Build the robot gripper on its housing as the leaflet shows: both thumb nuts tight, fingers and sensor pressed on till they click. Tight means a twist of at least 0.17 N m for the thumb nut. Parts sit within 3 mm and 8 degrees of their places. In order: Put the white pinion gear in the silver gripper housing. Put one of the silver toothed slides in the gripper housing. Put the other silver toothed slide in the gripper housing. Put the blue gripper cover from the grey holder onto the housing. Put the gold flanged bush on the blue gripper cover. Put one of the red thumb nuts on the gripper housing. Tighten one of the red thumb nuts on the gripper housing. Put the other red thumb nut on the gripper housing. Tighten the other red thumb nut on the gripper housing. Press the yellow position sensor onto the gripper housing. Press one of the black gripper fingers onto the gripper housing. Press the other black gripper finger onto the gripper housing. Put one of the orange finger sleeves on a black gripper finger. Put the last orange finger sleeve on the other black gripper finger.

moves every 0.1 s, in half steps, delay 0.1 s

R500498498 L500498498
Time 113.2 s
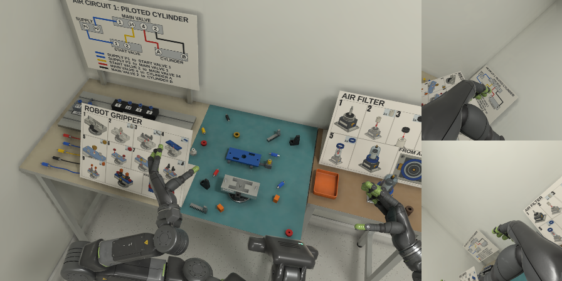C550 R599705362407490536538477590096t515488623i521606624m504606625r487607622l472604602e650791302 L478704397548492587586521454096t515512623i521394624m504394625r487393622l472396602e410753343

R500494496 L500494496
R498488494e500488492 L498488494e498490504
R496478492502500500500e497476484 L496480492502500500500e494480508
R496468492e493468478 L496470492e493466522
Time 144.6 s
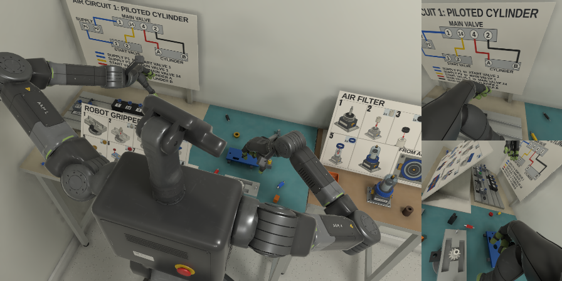C550 R541759439491600498444496583039t515505624i515576626m506544574r491540566l479539559e598729356 L448726499557581513522500402096t515512623i521394624m504394625r487393622l472396602e374651421

R561502572496566511500t500511500i500494500
R563506570497566512500t500510500i500497500
R563512570498566514500t500510500
R563516570500566513500t500503500i500498500
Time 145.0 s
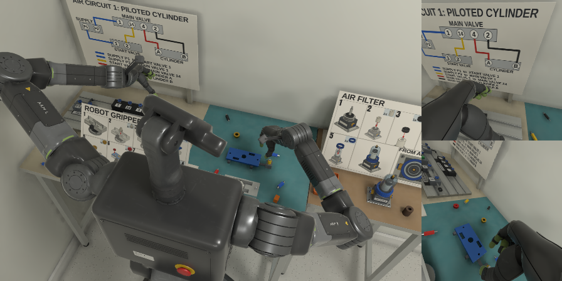C550 R553760455481598500487497599022t515518625i515568626m506543574r491540566l479539559e594732360 L448726499557581513522500402096t515512623i521394624m504394625r487393622l472396602e374651421

R562520569500566513500t500503499i500494498m500500499r500501499l500501499
R559522568502566513500t500502500i500499500m500500501r500501500l500500501
R558528567504566512500t500502500i500499500m500500501l500500501
R555532566506566511500t500505499i500497499m500500499r499500499l500500499
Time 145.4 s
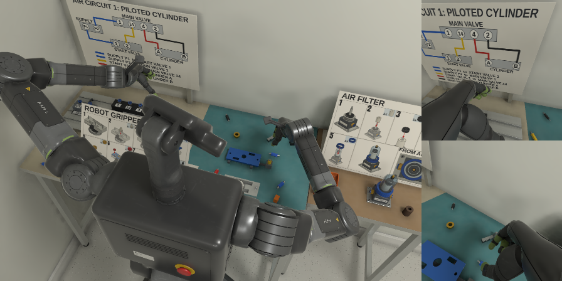C550 R566766472473595512539499592016t515523624i515566625m506543575r491541566l478539560e587736368 L448726499557581513522500402096t515512623i521394624m504394625r487393622l472396602e374651421

R551536564507566510500t500502500i500501500m500500499r499500500l501500500
R543538560509562508500t500503500
R530540553509554508500m500500501r500500501l500500501
R517536540506542505500t500501500
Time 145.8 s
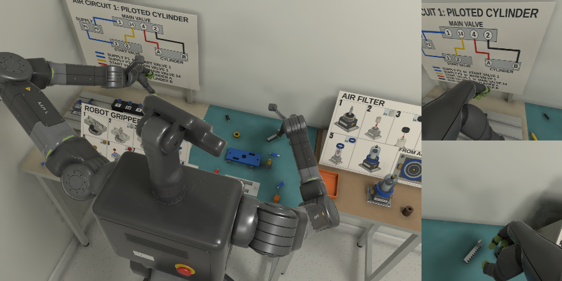C550 R574773485474592528574500567013t515527624i515566625m506543574r490540566l479539560e576740376 L448726499557581513522500402096t515512623i521394624m504394625r487393622l472396602e374651421

R506528525507528502500
R501516512504516499500
hold
R499498498500502500500
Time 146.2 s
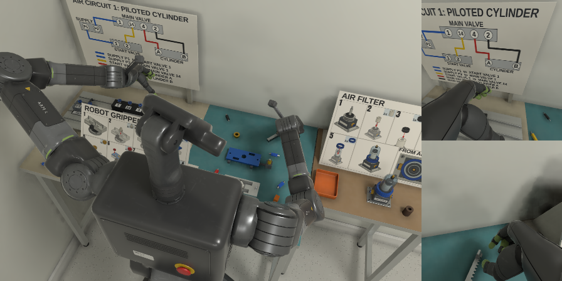C550 R575778489477591534582500557013t515527624i515566625m506543574r490540566l478539560e571741380 L448726499557581513522500402096t515512623i521394624m504394625r487393622l472396602e374651421

R500498497
hold
R500500500
R496506505
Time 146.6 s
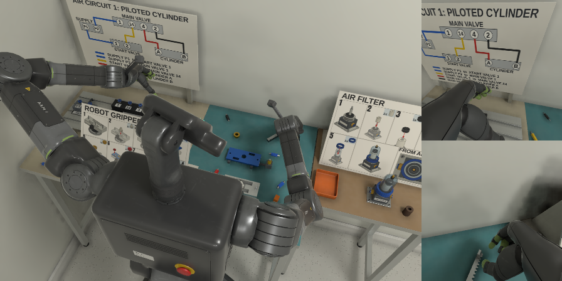C550 R575778490477591534583500556013t515527624i515566625m506543574r490540566l478539560e570741380 L448726499557581513522500402096t515512623i521394624m504394625r487393622l472396602e374651421

R494514512
R493520518
R493522518
R495520514
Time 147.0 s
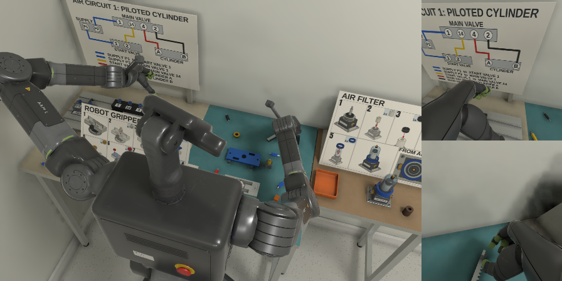C550 R573782493477591533583500556013t515527624i515566625m506543574r490540566l478539560e567740383 L448726499557581513522500402096t515512623i521394624m504394625r487393622l472396602e374651421

R496516508
R499510506
R500504503t500502500i500497500
Rt500504500i500495500
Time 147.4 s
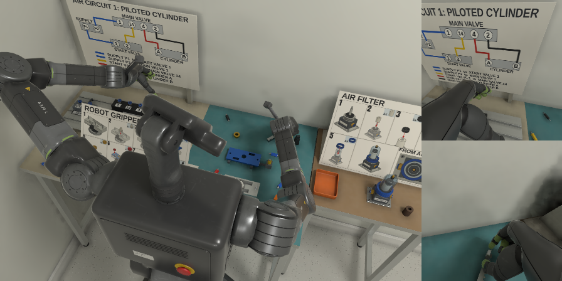C550 R573785495477591534583500556012t515527624i515566625m506543574r490540566l478539560e566740385 L448726499557581513522500402096t515512623i521394624m504394625r487393622l472396602e374651421

Rt500504500i500495500
Rt499504500i500495500
Rt500504500i501495500
Rt500504500i501494500
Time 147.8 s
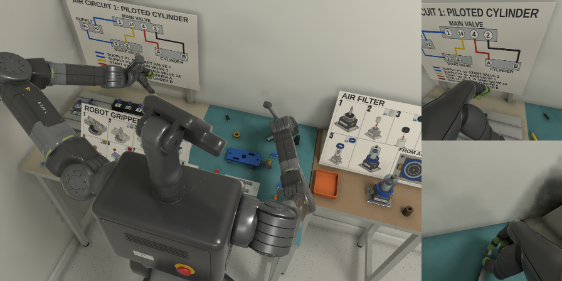C550 R573785495477591534583500556003t515533624i516559626m506543574r490540566l478539560e566740385 L448726499557581513522500402096t515512623i521394624m504394625r487393622l472396602e374651421

Rt500504500i501494500
Rt500500499i500498499
Rt501505499i501494498m500500499r500500499l501500499
Rt501510497i501490496m500500497r500500497l501500497
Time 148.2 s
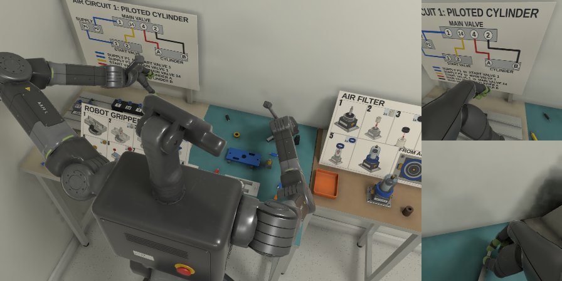C550 R573785495477591534583500556002t515533624i516557626m506543574r490540566l478539560e566740385 L448726499557581513522500402096t515512623i521394624m504394625r487393622l472396602e374651421

Rt501513496i502488495
R500494497i502489496m500500497r500500497l501500497
R500488497i502488496m500500497r500500497l501501497
R503480498m500500497
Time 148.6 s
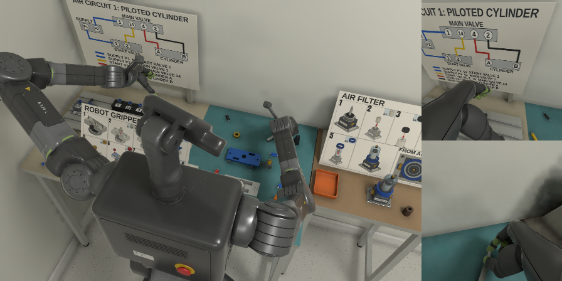C550 R572784495477591534583500556001t515534624i516556625m506544570r490540562l479539556e566740385 L448726499557581513522500402096t515512623i521394624m504394625r487393622l472396602e374651421

R502474499m500500497r500500497l500500498
R502472499m500500497l500500498
R500476497m500500497r500501497l500500498
R502484496
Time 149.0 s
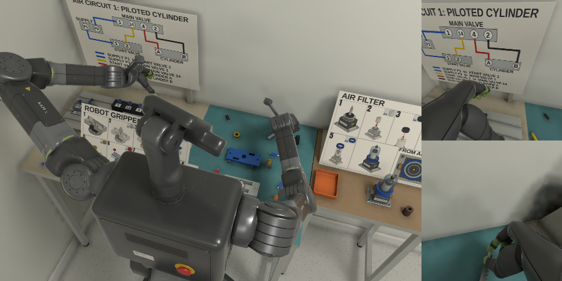C550 R572779495477591534583500556001t514534624i516556626m506544567r490540559l479540553e567739385 L448726499557581513522500402096t515512623i521394624m504394625r487393622l472396602e374651421

R502492496m500500497r500501498l500501498
hold
hold
R499486496501492502500t503513497m500501498r500501499l500501499
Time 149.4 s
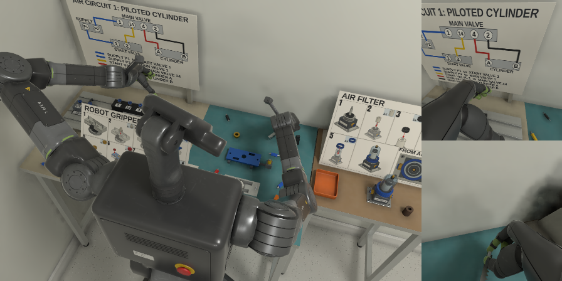C550 R573779495477591534583500556001t514534624i516556626m507544564r490541557l478541551e567739385 L448726499557581513522500402096t515512623i521394624m504394625r487393622l472396602e374651421

R494474489501482502500e526496485
R482462469502466503500e545500464
R466454448505450506500
R454450432504438509500
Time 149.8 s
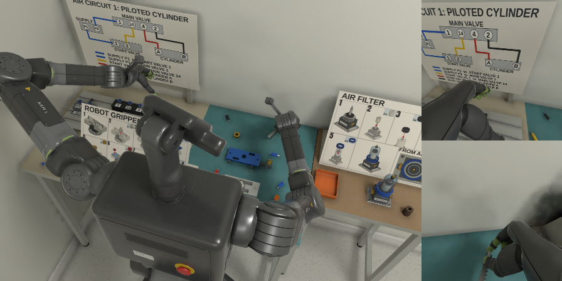C550 R569772489468590529568500573001t515534625i516556626m507545563r490542556l478542551e575739378 L448726499557581513522500402096t515512623i521394624m504394625r487393622l472396602e374651421

R447454425503432510500
R440460420501430512500
R440466420500430513500
R437470420498430514500
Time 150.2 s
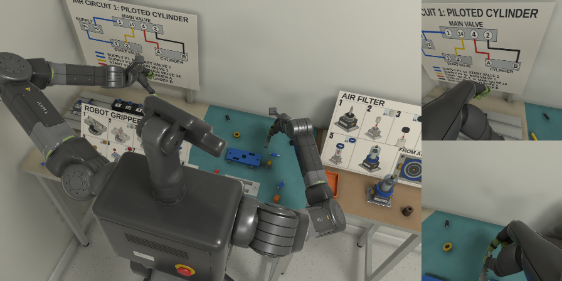C550 R557764473453587511528503596001t515534625i516556626m507545562r490542556l478542551e585738368 L448726498557581513522500402096t515512623i521394624m504394625r487393622l472396602e374651421

R436472418498428514500
R435478419497430512500
R435482419496430511500
R432486419493428510500
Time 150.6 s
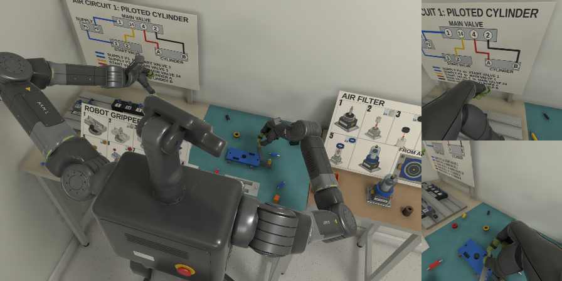C550 R544760455447584484479506598001t515534625i516556626m507545562r490542556l478542551e589736365 L448726499557581513522500402096t515512623i521394624m504394625r487393622l472396602e374651421

R432492419493428510500
R431498417492428509500
R431502417490430507500
R430512420489432506500
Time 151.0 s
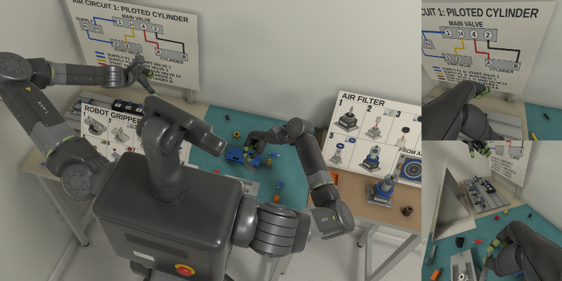C550 R531760437458579456435508576001t515534625i516556626m507545562r490542556l478542551e587736368 L448726499557581513522500402096t515512623i521394624m504394625r487393622l472396602e374651421

R435522426489434506500
R448532441491444504500
R466536461492456503500
R479534476494468502500
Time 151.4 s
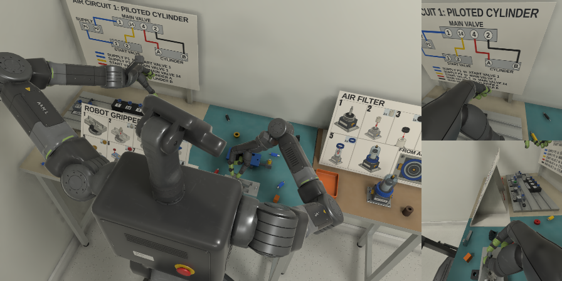C550 R521766425478575438411510544001t515534625i516556626m507545562r490542556l478542551e580738374 L448726499557581513522500402096t515512623i521394624m504394625r487393622l472396602e374651421

R492524489497480500500
R498512497499490498500
hold
R500498497
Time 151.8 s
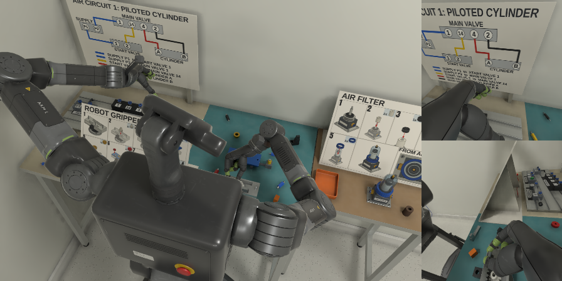C550 R520769423484574435407511535001t515534625i516556626m507545562r490542556l478542551e577739377 L448726499557581513522500402096t515512623i521394624m504394625r487393622l472396602e374651421

hold
hold
R502502499501500502500
R502504499501498502500
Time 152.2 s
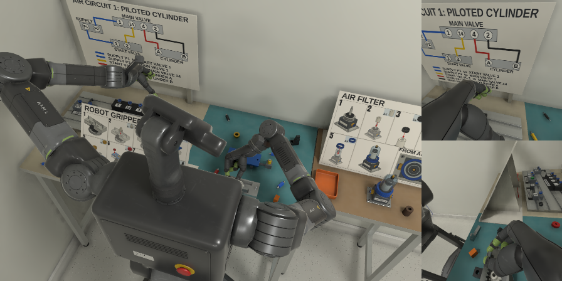C550 R520770423484574435407511535001t515534625i516556626m507545562r490542556l478542551e577739376 L448726499557581513522500402096t515512623i521394624m504394625r487393622l472396602e374651421

R502506499
R502504499
R502502499503500500500
R502498499507500500500
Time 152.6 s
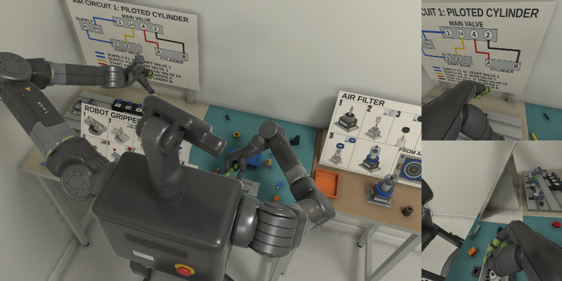C550 R520771424484574435407510534001t515534625i516556626m507545562r490542556l478542551e577739376 L448726499557581513522500402096t515512623i521394624m504394625r487393622l472396602e374651421

R503496500508500497500t503513495i502489496r499501499
R503496500508500497500
R501496494516500495500
R498496487527500492500
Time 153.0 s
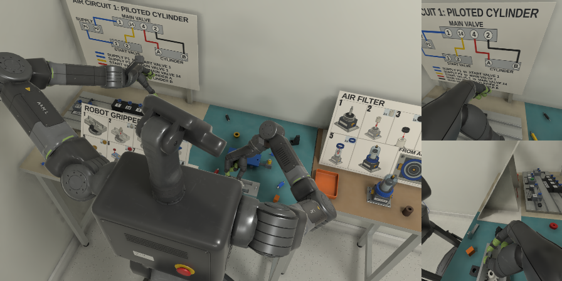C550 R520771424487581443407509535001t515534624i516556626m507545562r490543556l478542551e578739375 L448726499557581513522500402096t515512623i521394624m504394625r487393622l472396602e374651421

R498496484532500489500
R496498485530500490500
R497500490520500493500
R500502493
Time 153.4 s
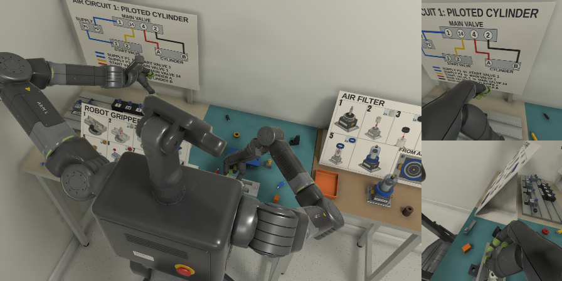C550 R520771422491590458407508536001t515534624i516556626m507545562r490543555l478542551e582740369 L448725498557581513522500402096t515512623i521394624m504394625r487393622l472396602e374651421

R500502497
R500504497
hold
hold
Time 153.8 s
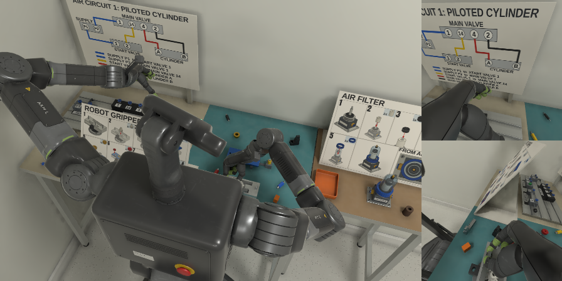C550 R520772422491590458407508537001t515534624i516556626m507545562r490543555l478542551e582740368 L448726499557581513522500402096t515512623i521394624m504394625r487393622l472396602e374651421

hold
R502500496505500504500
R503502498509500506500
R502504496
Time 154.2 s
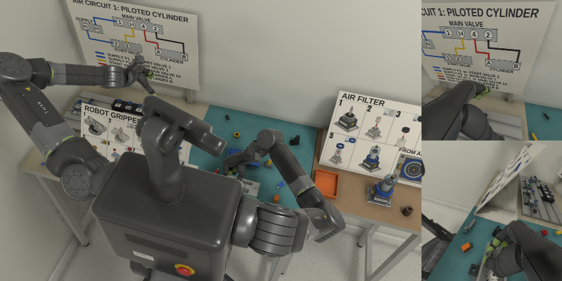C550 R520773422490591461407505537001t515534624i516556626m507545562r490543555l478542551e583741367 L448726499557581513522500402096t515512623i521394624m504394625r487393622l472396602e374651421

R502506496t502510497i501492497
Rt500503499i500497499
R502500499t500499500i500501500
Rt500499500i500501500
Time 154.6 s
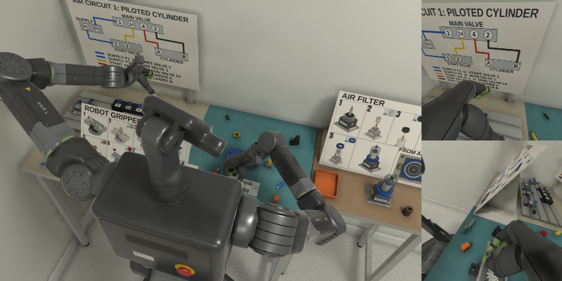C550 R520773422489592461407504537003t515533624i516558626m507545562r490543555l478542551e583741366 L448726499557581513522500402096t515512623i521394624m504394625r487393622l472396602e374651421

Rt500498500i500502500
Rt500498500i500502500
Rt500494500i499507500m500500502r500499501l500499501
Rt500496500r500499502l501497503
Rt500498500m500499507r500500505l500499504
Rm500499504r500499504l501499503
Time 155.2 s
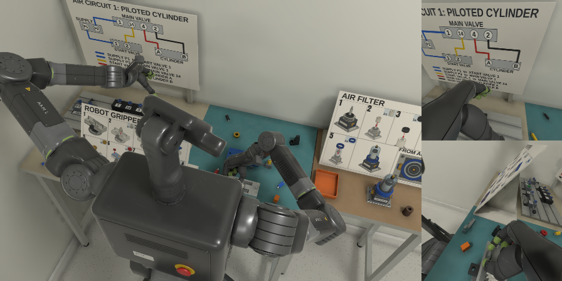C550 R520773422489592461407504537012t515528624i515564626m507545564r490542557l478540552e583741366 L448726499557581513522500402096t515512623i521394624m504394625r487393622l472396602e374651421

Rm500499507r500499507l501500506
Rm500500505l501499504
Rm500500505r500499504l500500504
R502496499
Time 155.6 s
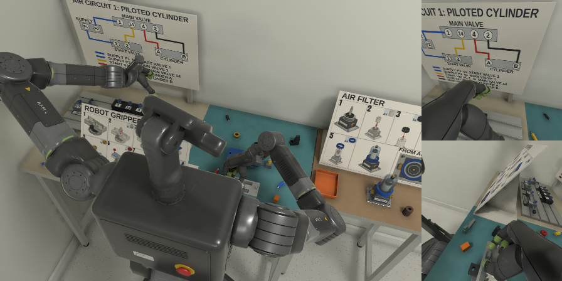C550 R520773422489592461407504537011t515528624i515565626m507543572r490541565l479539558e583741366 L448726499557581513522500402096t515512623i521394624m504394625r487393622l472396602e374651421

R502494499r500500501
R503488500
R502480503
R504470505
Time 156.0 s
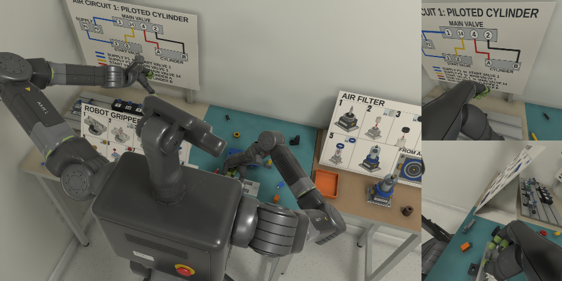C550 R520772422489592461407504537011t515528624i515565626m507543574r490540566l478539560e583740367 L448726499557581513522500402096t515512623i521394624m504394625r487393622l472396602e374651421

R502464506
R504466505
R502474503
R503486500
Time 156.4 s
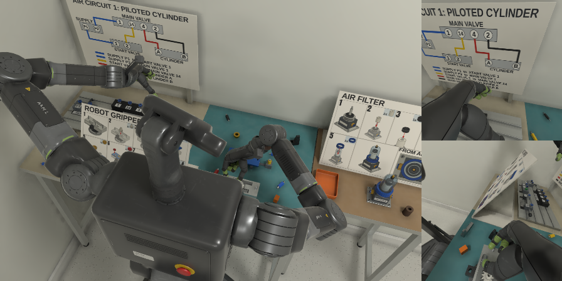C550 R520766424489592461407504537011t515528624i515565626m507543574r490540566l478539560e584738370 L448726499557581513522500402096t515512623i521394624m504394625r487393622l472396602e374651421

R502494499
hold
hold
R499488496t500499500i500501499
R495478494
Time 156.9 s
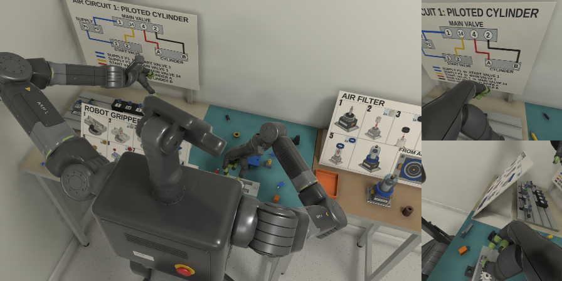C550 R520765424489592461407504537011t515528624i515565626m507543574r490540566l478539560e584738370 L448726499557581513522500402096t515512623i521394624m504394625r487393622l472396602e374651421

R482478486501502502500i500501500
R466492475
R443520460501504504500
R427544449501506504500
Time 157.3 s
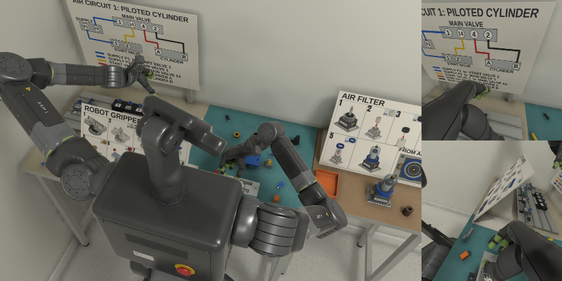C550 R516762421488592462407504538013t515527624i515567625m507544574r490540566l478539560e583740368 L448726499557581513522500402096t515512623i521394624m504394625r487393622l472396602e374651421

R428558447501506504500
R442560453502506503500
R462550466502506503500
R479536476
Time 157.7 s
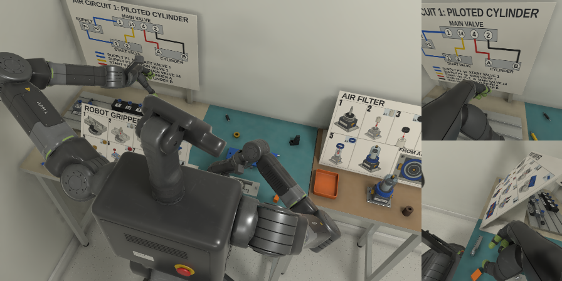C550 R502774411484592463409501542013t515527624i515567626m507544574r490540566l478539560e578747360 L447726499557581513522500402096t515512623i521394624m504394625r487393622l472396602e374651421

R490520487
hold
R502500499
hold
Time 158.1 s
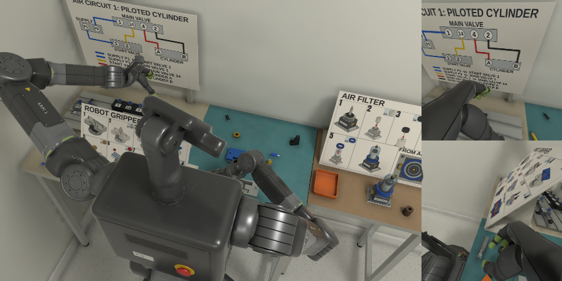C550 R500778409483592464410500543013t515527624i515567626m507544574r490540566l478539560e578748358 L448726499557581513522500402096t515512623i521394624m504394625r487393622l472396602e374651421

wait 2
R498506494500500503500
R493514490
R489520488
R488522487
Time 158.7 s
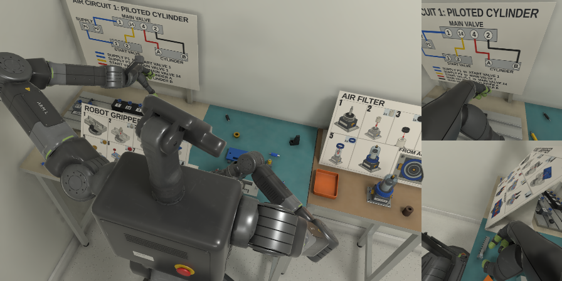C550 R499780408482591463410499543013t515527624i515567626m507544574r490540566l478539560e577749357 L448726499557581513522500402096t515512623i521394624m504394625r487393622l472396602e374651421

R489522486
R493516488
R497510492
R499506496t500502500i500497500
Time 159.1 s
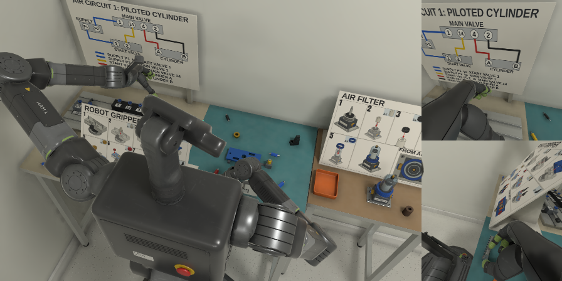C550 R497784405482591463410499543013t515527624i515567626m507544574r490540566l478539560e576750355 L447726498557581513522500402096t515512623i521394624m504394625r487393622l472396602e374651421

Rt500505500i500495500
Ri500495500
Rt500504500i500494500
Rt500504500i500494500
